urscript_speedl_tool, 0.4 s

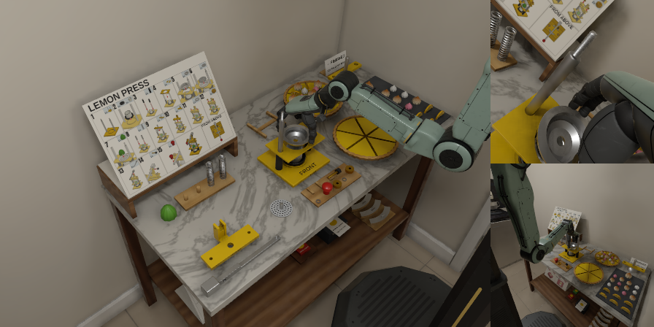R 159 980 1111, 0 100 2, -81 -1 59, 92, tips 18 2 149, 32 113 150, 8 113 150, -13 52 67. Base. Camera 1116, -1 71 70, 100 1 0

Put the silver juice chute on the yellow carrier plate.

speedl(in_tool([0.001, 0.000, 0.024, 0.00, 0.00, 0.00]), a=5)
rq_move(84)
set_thumb([0.004, 0.000, 0.000])
set_index([0.000, 0.000, 0.000])
set_middle([0.000, 0.000, 0.000])
set_ring([0.000, 0.000, 0.000])
set_base([0.000, 0.000, 0.000])
